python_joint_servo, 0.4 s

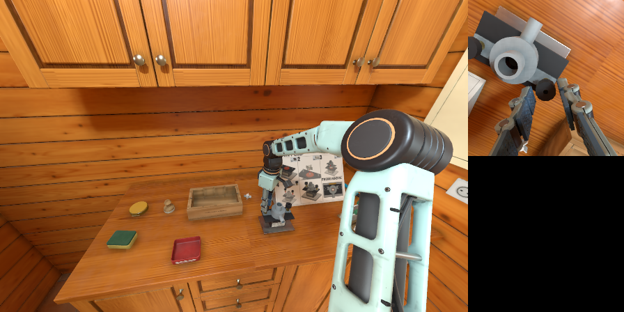R joints 27 33 40 97 -24 59 143, 535 21 130, 0 0 -100, -84 54 0, 33. Torso joints 398. Base. Camera 11 140 662, 88 5 -48, 6 -100 0
arm.servo_j([0.469, 0.571, 0.693, 1.687, -0.411, 1.033, 2.504])
arm.gripper.move(0.033)
torso.move(0.398)
base.move(0.000, 0.000, 0.000)

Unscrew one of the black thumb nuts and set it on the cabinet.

arm.servo_j([0.466, 0.575, 0.689, 1.687, -0.414, 1.028, 2.505])
arm.gripper.move(0.000)
